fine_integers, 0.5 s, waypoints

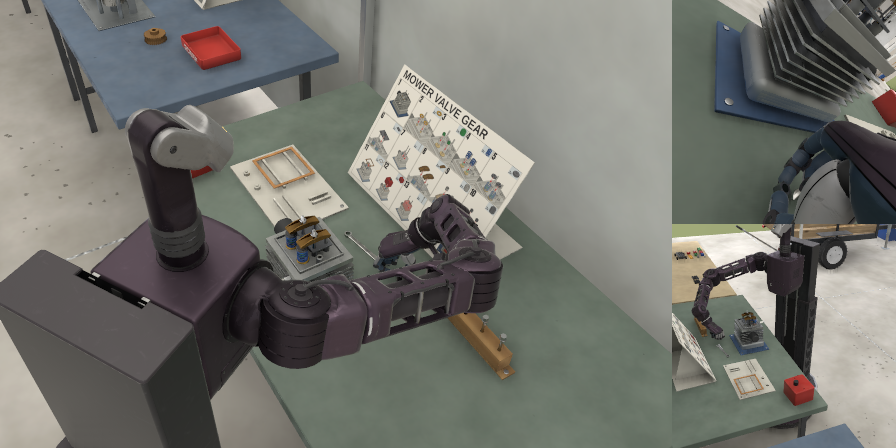R 498 -126 18, 1 0 -100, -35 94 0, 1, tips 15 28 90, 16 47 91, 6 37 55, -8 34 50, -18 33 46. Base. Camera -376 -467 1080, 62 34 -70, 49 -87 1
49804,-12629,1757,-5549,30867,-58,123,1485,2813,8974,1591,4705,9109,554,3688,5487,-790,3360,5017,-1791,3336,4560,0,0,0

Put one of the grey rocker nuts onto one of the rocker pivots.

49526,-12030,4345,-5141,30955,-30,6,1520,3117,8844,1651,4392,8925,554,3785,5370,-888,3549,4783,-1788,3434,4393,2,3,0
